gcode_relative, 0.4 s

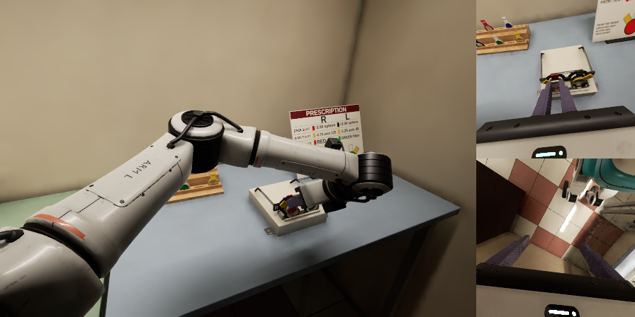R 346 -273 318, 0 0 -100, 0 100 0, 128. L 604 325 101, 26 66 -71, 93 -37 0, 18. Base. Head 46 26. Camera 134 66 477, 63 65 -43, 72 -70 0

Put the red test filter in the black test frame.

T2 G91 G1 X0.1 Y0.0 Z-1.1 A0.0 B0.0 C0.0 S33.0
